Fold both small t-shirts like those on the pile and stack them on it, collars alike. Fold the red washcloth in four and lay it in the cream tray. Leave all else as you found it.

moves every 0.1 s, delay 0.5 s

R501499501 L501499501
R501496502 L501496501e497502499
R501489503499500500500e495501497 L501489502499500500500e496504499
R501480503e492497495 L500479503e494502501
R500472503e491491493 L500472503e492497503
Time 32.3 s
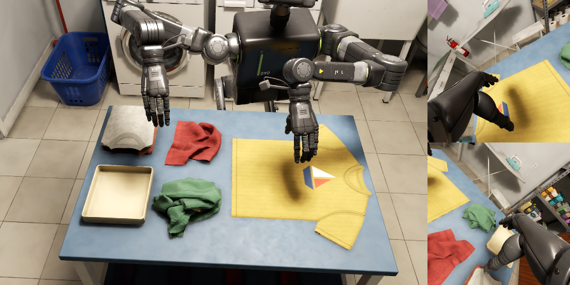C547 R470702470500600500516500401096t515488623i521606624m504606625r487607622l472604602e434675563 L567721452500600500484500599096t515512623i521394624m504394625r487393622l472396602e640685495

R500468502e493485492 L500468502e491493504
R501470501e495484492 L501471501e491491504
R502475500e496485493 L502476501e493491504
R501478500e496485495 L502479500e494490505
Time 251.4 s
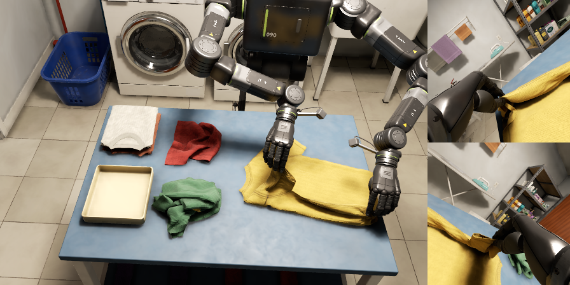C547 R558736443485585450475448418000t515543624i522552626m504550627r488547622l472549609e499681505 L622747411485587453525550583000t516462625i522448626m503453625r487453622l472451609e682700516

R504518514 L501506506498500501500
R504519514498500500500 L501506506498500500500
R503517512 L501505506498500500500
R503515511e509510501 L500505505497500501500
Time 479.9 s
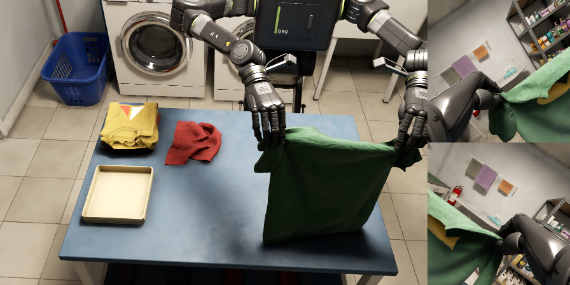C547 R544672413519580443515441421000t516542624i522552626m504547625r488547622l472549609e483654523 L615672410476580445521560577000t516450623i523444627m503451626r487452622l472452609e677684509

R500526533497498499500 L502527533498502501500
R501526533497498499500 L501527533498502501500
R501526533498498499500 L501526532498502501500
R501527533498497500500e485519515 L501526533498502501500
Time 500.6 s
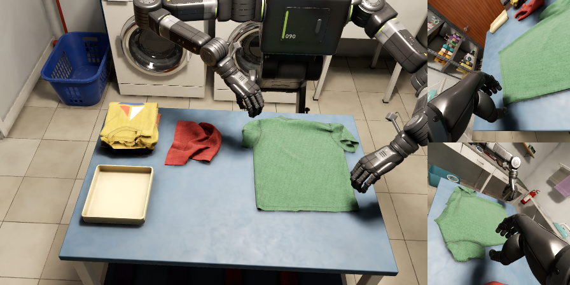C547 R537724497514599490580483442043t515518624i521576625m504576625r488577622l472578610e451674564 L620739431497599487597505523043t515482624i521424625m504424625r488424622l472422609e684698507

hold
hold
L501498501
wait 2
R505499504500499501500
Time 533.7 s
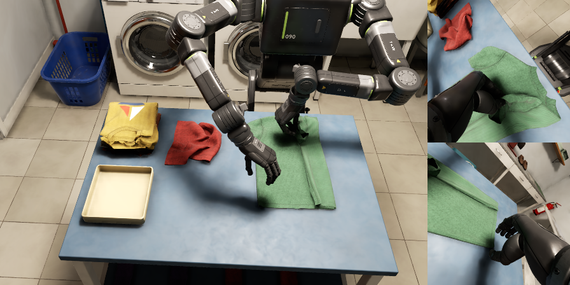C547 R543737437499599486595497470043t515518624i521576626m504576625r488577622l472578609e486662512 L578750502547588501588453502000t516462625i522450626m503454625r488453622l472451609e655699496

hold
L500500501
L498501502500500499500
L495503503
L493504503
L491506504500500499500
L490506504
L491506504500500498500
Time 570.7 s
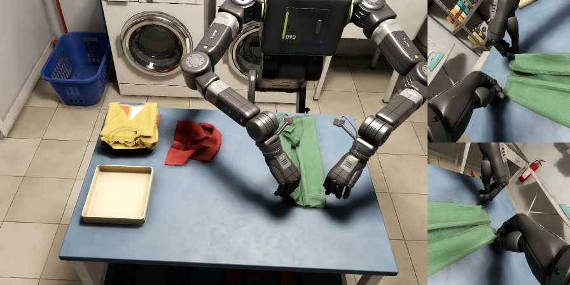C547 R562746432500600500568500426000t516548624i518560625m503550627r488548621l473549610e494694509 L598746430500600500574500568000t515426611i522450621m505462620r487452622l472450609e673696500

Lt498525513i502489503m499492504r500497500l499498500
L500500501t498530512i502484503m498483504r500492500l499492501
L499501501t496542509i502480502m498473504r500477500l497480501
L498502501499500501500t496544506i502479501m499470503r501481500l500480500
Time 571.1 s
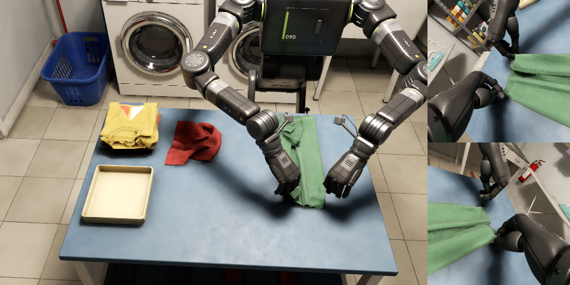C547 R561745432500600500568500426000t516548624i518560625m503550627r488548621l473549610e494694509 L598746430500600500574500568000t514429612i523450621m504458622r487449622l473447609e673696500

L498503501t498531501i500488500m500482500r500488500
L498503501t502513499i499495501m501492499r500493500l501490499
L497503501499500501500t502504499i497499501m501497499r500494500l501494499
L496504501t502501499
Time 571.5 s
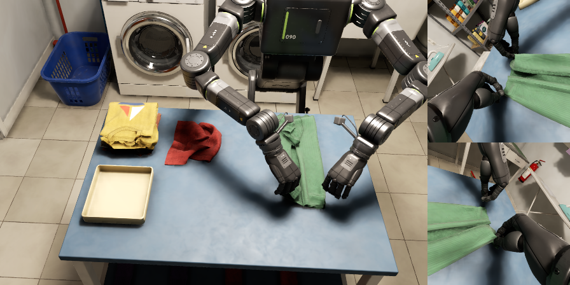C547 R561745432500600500568500426000t516548624i518560625m503550627r488548621l473549610e494694509 L598746430500600500574500568001t513454624i525434624m502442625r487439622l471438610e673696500

L497504501499500501500m501499500
L498503501i499500500
L499502501499500501500t501500500
L499501501
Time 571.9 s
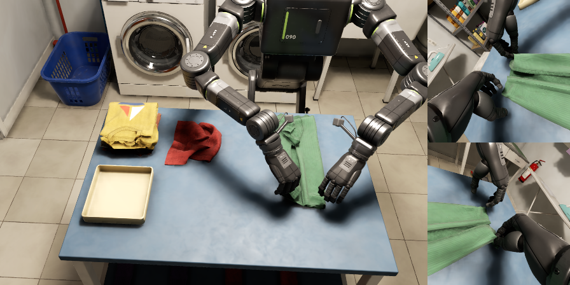C547 R561746432500600500568500426000t516548624i518560625m503550627r488548621l473549610e494694509 L597747430499600499574501568047t512484626i524421625m502423625r487424622l472421609e672697501

Lt501500500
L500500501t501500500i499501501
hold
hold
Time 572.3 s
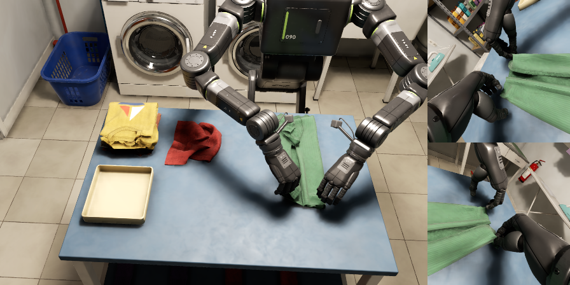C547 R561746432500600500568500426000t516548624i518560625m503550627r488548621l473549610e494694509 L596749430498600498574503567047t513484625i522422625m503422625r488422622l473420609e672698501

hold
L499500501
L498502501
L497505500499500501500
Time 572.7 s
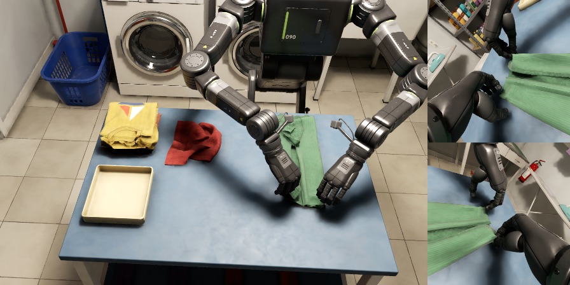C547 R561746432500600500568500426000t516548624i518560625m503550627r488548621l473549610e494694509 L596750430497600498574504567047t514484625i521423626m503422625r488422622l473420609e672699501

L496508500
L496511500
L496512501
L498512501499500500500
L499510501
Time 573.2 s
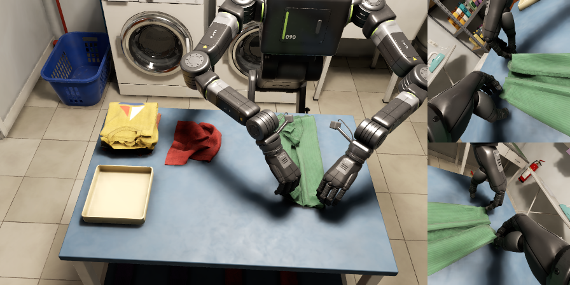C547 R561746432500600500568500426000t516548624i518560625m503550627r488548621l473549610e494694509 L595751430497600497574504567047t514484625i521423626m503422625r488422622l473420609e672700501

L500508501
L500505501
L501503501
Lm501500500
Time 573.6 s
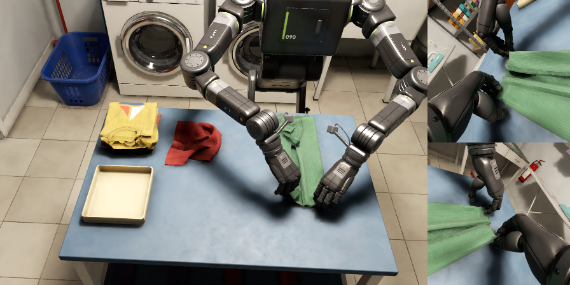C547 R561746432500600500568500426000t516548624i518560625m503550627r488548621l473549610e494694509 L594756430496600497574505567047t514484625i521423626m503422625r488422622l473420609e670702501

Li500499499
Lt500500499
hold
Lt500495500i500504500m500505500r500506500l500506500
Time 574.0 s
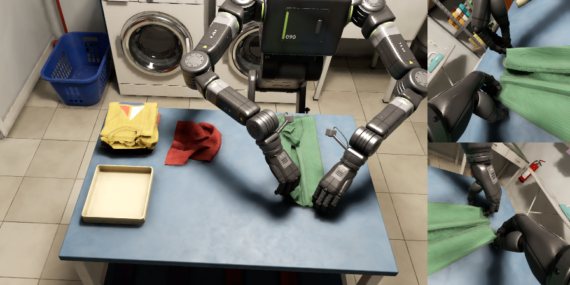C547 R561745432500600500568500426000t516548624i518560625m503550627r488548621l473549610e494694509 L594758430496600496574506567047t515484625i521423626m503422625r488422622l473420609e670703502

Lt500495500
Lm500505500r500506500l500506500
Lt500495500i500504500m500505500r500506500l500506500
Lm500505500r500506500l500505500
Lt500496500i500504500m500505500r500506500l500505500
Lt500495500i500504500m500505500r500506500l500505500
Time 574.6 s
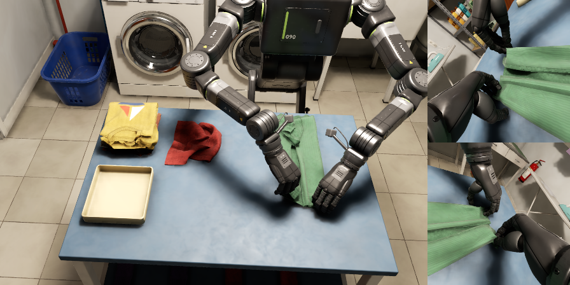C547 R561746432500600500568500426000t516548624i518560625m503550627r488548621l473549610e494694509 L594758430496600496574506567042t515482624i521425625m504426625r488426622l472424609e669703502

Lt500495500m500505500r500506500l500505500
Lt500495500i500504500m500505500r500506499l500505500
Lt500495500i500504500m500505500r500506499l500505500
Lt500495500i500504500m500505500r500506500l500505500
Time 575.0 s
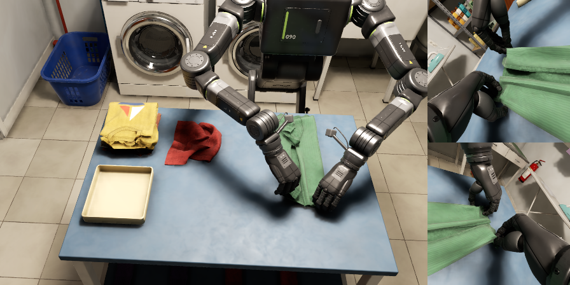C547 R561746432500600500568500426000t516548624i518560625m503550627r488548621l473549610e494694509 L594758430496600496574506567033t515478624i521428625m504431625r488433622l472431609e669703502

Lt500495500i500504500m500505500l500505500
Lt500495500i500504500m500505500r500505500l500505500
Lt500495500i500504500m500506500r500506500l500505500
Lt500495500i500504500m500506500l501505500
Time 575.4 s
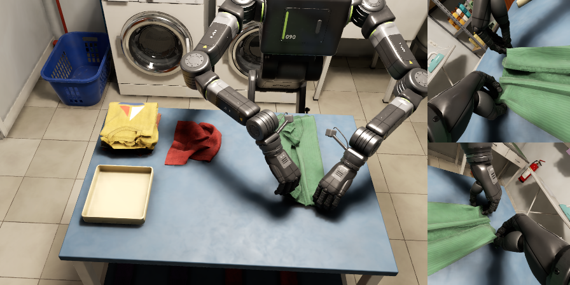C547 R561746432500600500568500426000t516548624i518560625m503550627r488548621l473549610e494694509 L593758430496600496574506567024t515473624i521431625m504436625r488440622l472436609e670703502

Lt500495500i500504500m500506500r500505500l501505500
Lt500494499i500504500m500506499r500504500l500505500
Lt500494499i500505500m500506499l500504500
Lt500494499i500505500m500506499
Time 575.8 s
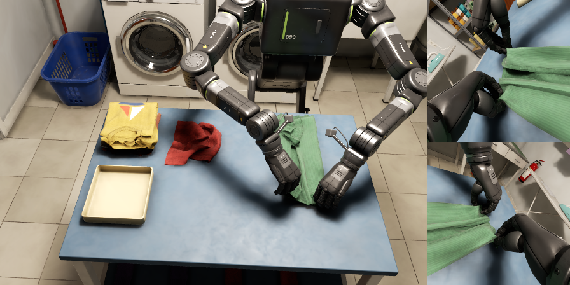C547 R561746432500600500568500426000t516548624i518560625m503550627r488548621l473549610e494694509 L593758430496600496574506567013t515467625i521436625m504442626r487446622l472443609e670703502

Lt500494500i500506500m500501500
Lt500498499i500507499
Li499508499
Lt500488496i499506498m500504498
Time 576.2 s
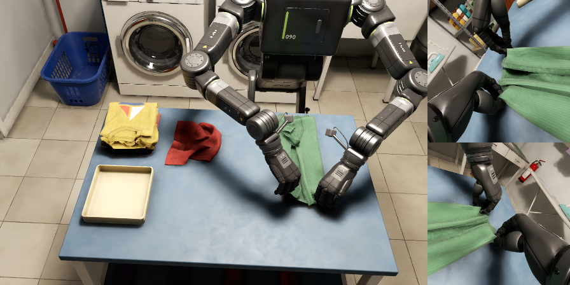C547 R561746432500600500568500426000t516548624i518560625m503550627r488548621l473549610e494694509 L593758430496600496574506567004t515462625i521440625m504447626r487453622l472449609e670703502

Lt502470488i498514494m500508496
Lt505456476i498522488m501513493
Lt507453471i498526486m502514492
hold
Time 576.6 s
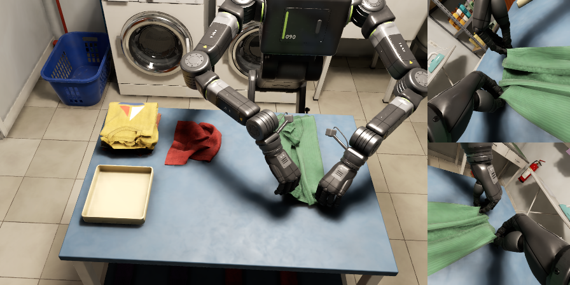C547 R561746432500600500568500426000t516548624i518560625m503550627r488548621l473549610e494694509 L593758430496600496574506567002t516462625i522444626m504448626r487453622l472451609e670703502

hold
Li497529486
Lm503510495
hold
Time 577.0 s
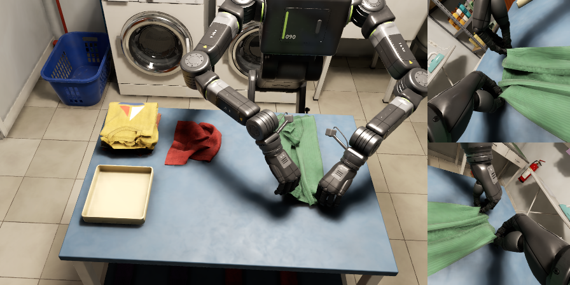C547 R561745432500600500568500426000t516548624i518560625m503550627r488548621l473549610e494694509 L594758430496600496574506567000t516458624i522443626m503451625r487453622l472451609e670703502

Lt505456471
hold
hold
Li497530485
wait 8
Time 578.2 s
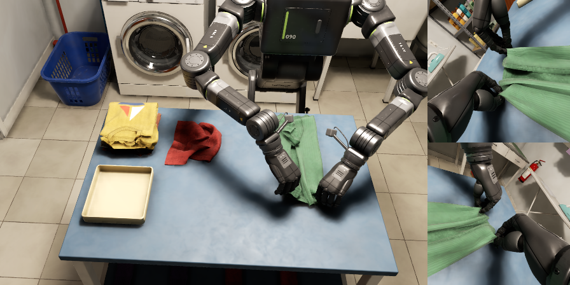C547 R561745432500600500568500426000t516548624i518560625m503550627r488548621l473549610e494694509 L594758430496600496574506567000t517456624i522442627m503454624r487453622l472451609e670703502

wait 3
L501500502
L502497502501500499500
L503492502
L503487502502500499500
R500498502 L504482502502500498500
L504479502
L505480502501500498500e502486497
L504482502501500498500
L503486501
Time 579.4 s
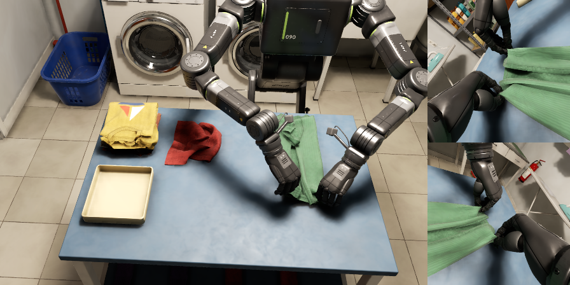C547 R561746432500600500568500426000t516548624i518560625m503550627r488548621l473549610e494694509 L594755430497600497574504567000t517456624i522441627m503454624r487453622l472451609e670702501

L502491501501500499500
hold
L501497501
hold
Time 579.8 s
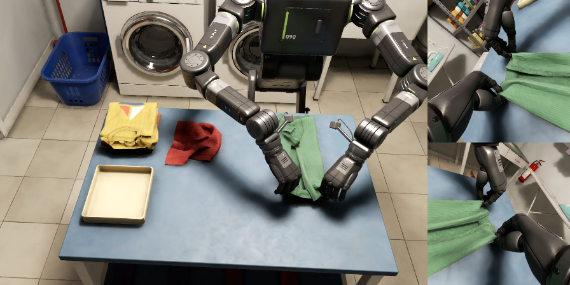C547 R561745432500600500568500426000t516548624i518560625m503550627r488548621l473549610e494694509 L596748430499600499574501568000t517456624i522441627m503454624r487453622l472451609e671697500

hold
hold
hold
R500496502 L501496502
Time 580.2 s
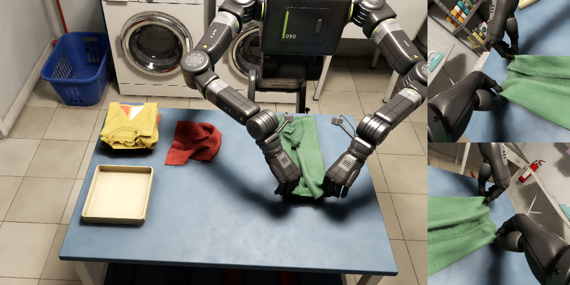C547 R561745432500600500568500426000t516548624i518560625m503550627r488548621l473549610e494694509 L597746431500600500574500568000t517456624i522441627m503454624r487453622l472451609e672696500

R500493504 L501492504
R500488506499500500500 L501486506499500500500
R500484508498500500500 L501483508498500500500
R500480511497500500500 L502479510497500500500
R500477513496500500500 L502476513496500500500
R501476516495500500500 L503475516495500500500
R501476517494500500500 L502476518494500500500
R501477519493500500500 L502477519493500500500
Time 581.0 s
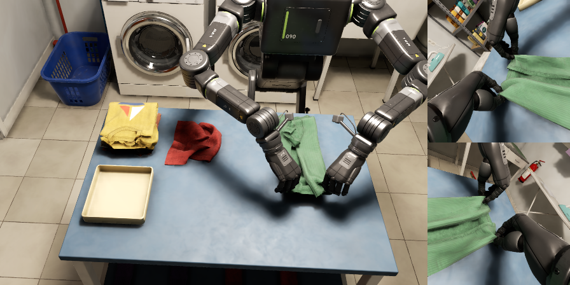C547 R562743433500600499568500426000t516548624i518560625m503550627r488548621l473549610e492692509 L597743432500600499574500568000t517456624i522441627m503454624r487453622l472451609e674695501

R501477520492500501500 L502478520492500501500
R500479522492500501500 L502480521492500501500
R501481523492500500500 L502482522492500500500e516493508
R501485521493500500500 L502485521493500500500
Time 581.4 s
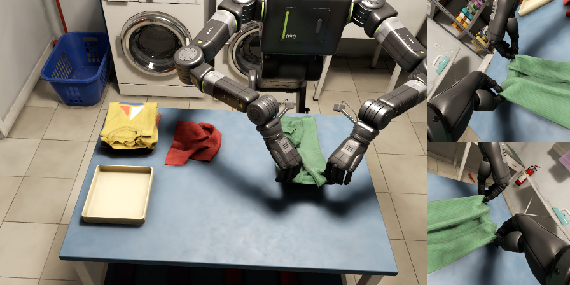C547 R562734438500600493568495426000t516548624i518560625m503550627r488548621l473549610e487690512 L598735436500600493574505567000t517456624i522441627m503454624r487453622l472451609e680692503

R501489519494500500500e491497507 L502488519494500500500
R500492514496500501500e493495505 L501491515496500500500
R501494511497500500500 L501494511497500500500
R500496506498500500500 L500496506
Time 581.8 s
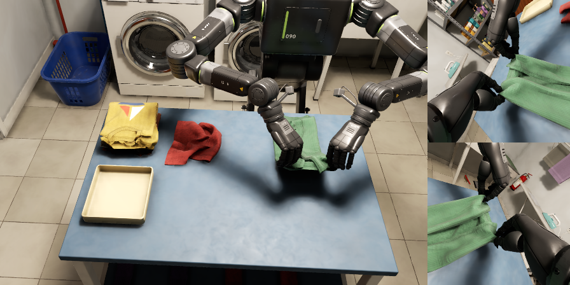C547 R562726445499598483568488427000t516548624i519560625m503549627r488548621l473549610e481688516 L598727443499598483573513567000t517455624i522441627m503454624r487453622l472451609e686690506

hold
hold
hold
hold
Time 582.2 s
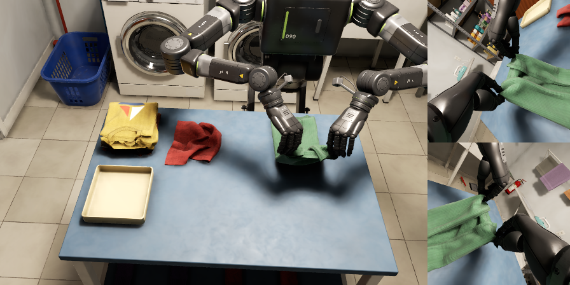C547 R562722452499597475568483428000t516548624i519560625m503549627r488548621l473549610e477686519 L599722450499597475573518566000t517455624i522441627m503454624r487453622l472451609e690689508

hold
B498500500
B490500500
B476500500
B461500500
